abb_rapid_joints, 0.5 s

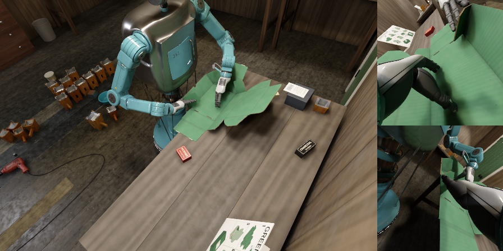R joints -20 24 7 128 71 -82 -68, 254 -187 812, 5 21 -98, 19 96 22, 29, tips 55 104 74, 26 141 100, 4 155 101. L joints 33 28 -54 112 48 -66 -15, 376 31 817, 2 -1 -100, -29 96 -1, 96, tips 15 13 123, 21 -106 124, 4 -106 126. Torso joints 311. Base. Camera 876 -799 1804, -43 45 -79, 79 60 -9
T_ROB_R: MoveAbsJ [-20.0,23.9,7.2,128.5,70.9,-81.8,-68.3], vmax, fine, tool0;
T_ROB_R: g_MoveTo 29.0;
T_ROB_R: Set_thumb [55.5,103.9,74.2];
T_ROB_R: Set_index [25.6,141.1,100.1];
T_ROB_R: Set_middle [3.8,154.6,101.0];
T_ROB_L: MoveAbsJ [33.5,28.5,-53.8,112.3,47.6,-66.5,-15.3], vmax, fine, tool0;
T_ROB_L: g_MoveTo 96.0;
T_ROB_L: Set_thumb [15.1,12.5,122.8];
T_ROB_L: Set_index [21.4,-106.4,124.0];
T_ROB_L: Set_middle [3.9,-105.7,125.6];
Set_torso [310.8];
Set_base [0.0,0.0,0.0];

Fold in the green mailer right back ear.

T_ROB_R: MoveAbsJ [-9.9,32.4,14.9,111.3,83.3,-88.1,-77.0], vmax, fine, tool0;
T_ROB_R: g_MoveTo 29.1;
T_ROB_R: Set_thumb [55.5,103.2,75.0];
T_ROB_R: Set_index [26.7,144.1,96.0];
T_ROB_R: Set_middle [4.9,153.7,101.5];
T_ROB_L: MoveAbsJ [34.1,27.6,-54.6,110.9,47.2,-68.1,-14.9], vmax, fine, tool0;
T_ROB_L: Set_thumb [15.3,12.2,122.5];
T_ROB_L: Set_index [21.5,-106.3,124.3];
T_ROB_L: Set_middle [3.2,-110.0,126.4];
